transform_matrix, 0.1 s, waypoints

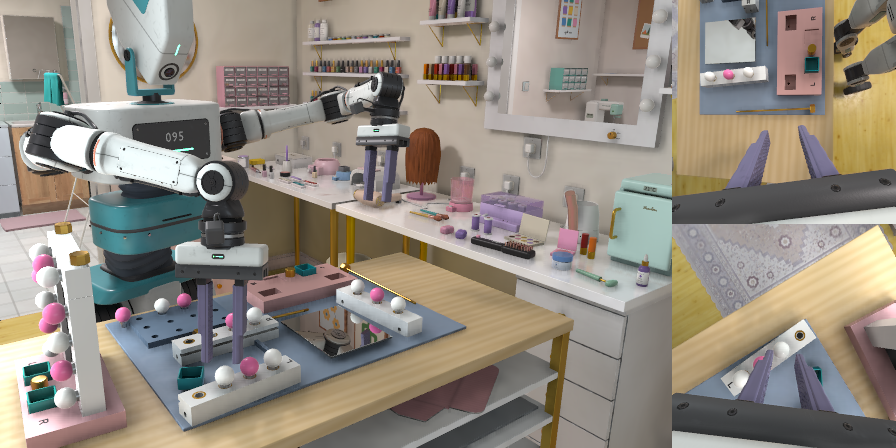R 642 -284 83, 10 -14 -99, -82 -57 0, 35. L 502 305 206, 8 -23 -97, -99 11 -11, 47. Base. Camera 1273 -780 503, -61 74 -27, 77 64 1
right matrix: 0.567 -0.818 0.097 0.642 -0.806 -0.575 -0.141 -0.284 0.172 0.002 -0.985 0.083; gripper: 0.035
left matrix: -0.135 -0.987 0.085 0.502 -0.966 0.113 -0.232 0.305 0.219 -0.113 -0.969 0.206; gripper: 0.047
base: 0.000 0.000 0.000

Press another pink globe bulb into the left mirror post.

right matrix: 0.566 -0.817 0.104 0.530 -0.805 -0.576 -0.144 -0.231 0.178 -0.002 -0.984 0.085; gripper: 0.038
left matrix: -0.145 -0.986 0.080 0.502 -0.964 0.122 -0.235 0.305 0.222 -0.111 -0.969 0.205; gripper: 0.048
